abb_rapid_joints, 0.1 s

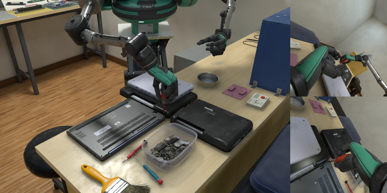R joints 72 20 -65 71 77 -65 -33, 582 6 96, 3 -7 -100, 28 96 -6, 9, tips 15 33 124, 24 57 125, 7 57 124, -10 43 56, -22 42 51. L joints -66 59 31 137 41 22 95, 363 211 207, 37 -93 -2, -93 -36 -3, 42, tips 15 -18 124, 23 -75 126, 6 -75 125, -10 -40 66, -21 -39 60. Torso joints 228. Base. Camera 1373 -137 584, -85 8 -51, 11 99 -2
T_ROB_R: MoveAbsJ [71.6,19.9,-64.7,71.4,76.5,-65.3,-32.8], vmax, fine, tool0;
T_ROB_R: g_MoveTo 9.4;
T_ROB_R: Set_thumb [15.4,32.6,124.0];
T_ROB_R: Set_index [24.1,56.7,125.1];
T_ROB_R: Set_middle [6.6,57.4,124.3];
T_ROB_R: Set_ring [-9.8,43.5,55.8];
T_ROB_R: Set_little [-21.6,42.3,50.6];
T_ROB_L: MoveAbsJ [-66.0,58.6,31.1,137.4,41.0,22.2,94.8], vmax, fine, tool0;
T_ROB_L: g_MoveTo 41.8;
T_ROB_L: Set_thumb [14.5,-18.1,124.5];
T_ROB_L: Set_index [23.2,-74.8,125.6];
T_ROB_L: Set_middle [5.9,-74.9,125.4];
T_ROB_L: Set_ring [-10.2,-40.4,66.1];
T_ROB_L: Set_little [-21.4,-38.8,59.6];
Set_torso [228.4];
Set_base [0.0,0.0,0.0];

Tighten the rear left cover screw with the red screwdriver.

T_ROB_R: MoveAbsJ [70.3,22.5,-67.0,79.9,61.7,-62.7,-2.7], vmax, fine, tool0;
T_ROB_R: g_MoveTo 0.6;
T_ROB_R: Set_thumb [16.4,48.9,118.8];
T_ROB_R: Set_index [22.5,50.5,122.7];
T_ROB_R: Set_middle [6.1,49.1,120.6];
T_ROB_R: Set_ring [-9.9,43.6,55.7];
T_ROB_R: Set_little [-21.2,42.4,50.5];
T_ROB_L: MoveAbsJ [-65.9,58.7,31.1,137.4,41.0,22.1,94.9], vmax, fine, tool0;
T_ROB_L: g_MoveTo 42.0;
T_ROB_L: Set_thumb [14.6,-18.2,124.5];
T_ROB_L: Set_index [23.2,-74.9,125.5];
T_ROB_L: Set_middle [5.9,-75.0,125.4];
T_ROB_L: Set_ring [-10.2,-40.5,65.6];
T_ROB_L: Set_little [-21.1,-38.8,59.6];
